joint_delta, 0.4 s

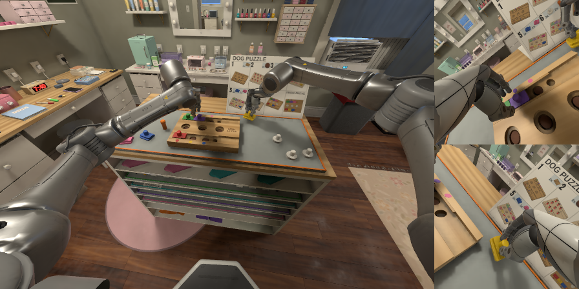R joints 85 50 -77 73 -102 53 -150, 777 -136 931, 4 1 -100, 96 27 4, 10, tips 16 36 134, 26 63 135, 7 62 135, -11 46 60. L joints 62 40 -45 105 41 -90 56, 731 132 953, 4 0 -100, -100 9 -4, 31, tips 15 -27 134, 26 -74 136, 7 -75 135, -11 -43 71. Torso joints 621. Camera 139 2 1323, 71 3 -70, 5 -100 0

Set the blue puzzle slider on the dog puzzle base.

R520539515634511516508490t502519494i498491497m499491496r500500500 L422637579586631584346501t500500500m500499500r500500500
